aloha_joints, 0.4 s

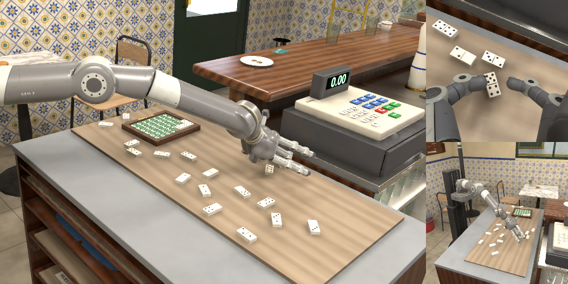R joints 21 77 -4 34 37 49 -6, 957 -218 60, 67 24 -70, 47 -87 15, 31, tips 0 -28 158, 30 124 157, 0 26 160, -30 124 157. Torso joints 826. Base. Camera 80 -1200 738, 49 75 -44, 85 -52 7
[0.363, 1.346, -0.063, 0.598, 0.652, 0.858, -0.105, 0.20, 0.000, -0.028, 0.158, 0.030, 0.124, 0.157, 0.000, 0.026, 0.160, -0.030, 0.124, 0.157, 0.826, 0.000, 0.000, 0.000]

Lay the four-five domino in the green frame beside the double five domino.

[0.366, 1.386, -0.047, 0.583, 0.664, 0.827, -0.123, 0.20, 0.000, -0.028, 0.158, 0.030, 0.124, 0.158, 0.000, 0.026, 0.160, -0.030, 0.124, 0.157, 0.826, 0.000, 0.000, 0.000]
